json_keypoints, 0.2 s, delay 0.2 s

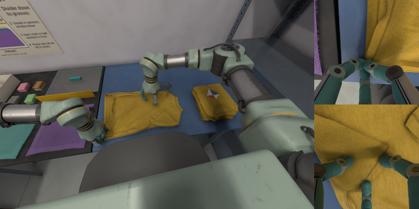R 508 -67 20, -2 3 -100, -67 74 3, 49, tips 0 -33 147, 29 17 147, -28 16 147. L 331 204 16, 1 0 -100, 54 -84 0, 0, tips 0 2 146, 6 -5 148, -4 -6 147. Base. Head -12 54. Camera 97 -14 551, 57 -12 -82, -20 -98 0
{"right": {"points": [510.6, -69.7, 140.3, 531.5, -92.3, 19.3, 485.1, -40.8, 21.5], "thumb": [0.0, -32.9, 147.1], "index": [28.5, 16.6, 146.8], "middle": [-28.0, 16.1, 146.8]}, "left": {"points": [329.6, 203.6, 136.3, 336.1, 195.1, 16.3, 325.3, 211.9, 16.2], "thumb": [0.0, 2.2, 146.0], "index": [6.0, -5.3, 147.6], "middle": [-4.3, -6.4, 147.0]}, "base": [0.0, 0.0, 0.000], "head": [-0.202, 0.950]}

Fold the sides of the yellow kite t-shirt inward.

{"right": {"points": [510.6, -69.5, 138.7, 531.5, -92.2, 17.6, 485.1, -40.6, 19.9], "thumb": [0.0, -32.8, 146.0], "index": [28.8, 16.8, 146.9], "middle": [-28.3, 16.4, 146.9]}, "left": {"points": [329.5, 203.1, 136.1, 346.9, 177.3, 16.2, 313.6, 229.3, 16.0], "thumb": [0.0, -23.5, 127.7], "index": [-27.4, 15.4, 117.2], "middle": [27.3, 15.3, 116.9]}, "head": [-0.204, 0.950]}
